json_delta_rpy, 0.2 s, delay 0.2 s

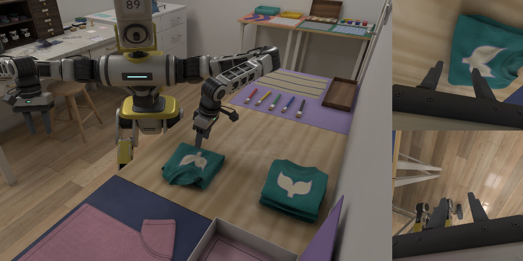R 363 -288 132, 17 4 -98, 5 -100 -3, 40. L 341 247 71, -8 -15 -99, 88 -47 0, 56. Base. Camera 1152 205 660, -83 2 -56, 2 100 1

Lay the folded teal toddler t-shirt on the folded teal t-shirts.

{"left": {"position": {"x": 0.3, "y": 0.5, "z": -10.8}, "rotation": {"roll": -0.4, "pitch": -0.8, "yaw": 0.6}}}
